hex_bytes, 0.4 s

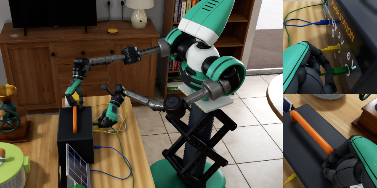R -269 960 1372, 38 88 -28, -78 14 -61, 0, tips 14 41 124, 21 51 126, 4 50 125, -12 48 119, -27 53 110. L -181 1084 1377, -63 76 -16, -24 1 97, 0, tips 16 -38 104, 19 -52 107, 6 -45 63, -10 -42 56, -22 -42 51. Base. Camera 1980, 2 54 84, 100 -4 0

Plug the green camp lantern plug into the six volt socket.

800800800800800800FFF8008008008008008008008008008008008008008008007D47FD7D5800800800FFF80483D8267EF7B282E8007FD8178037FE81A8008008008057FF7FF
